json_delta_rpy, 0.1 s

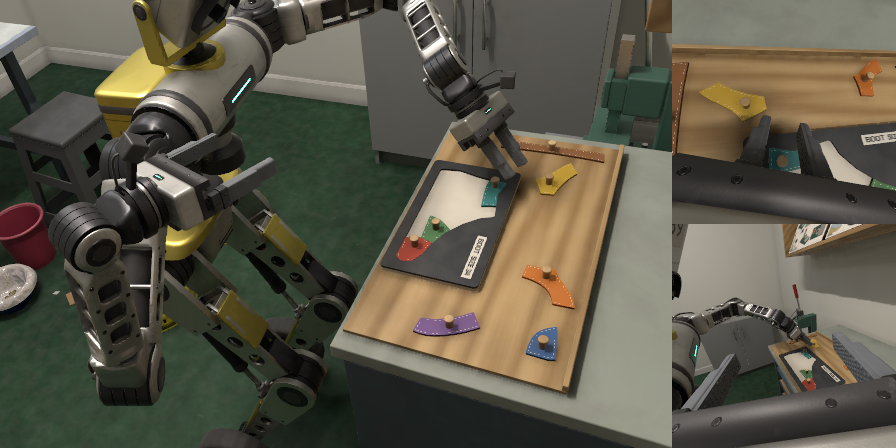R 246 -267 336, 46 89 -7, 89 -45 10, 110. L 552 105 75, 62 -27 -74, -39 -92 0, 32. Base. Camera 631 -850 809, -31 68 -66, 94 31 -12

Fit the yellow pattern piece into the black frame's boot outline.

{"left": {"position": {"x": 11.1, "y": 12.2, "z": -1.7}, "rotation": {"roll": 0.0, "pitch": 0.0, "yaw": 2.5}}}
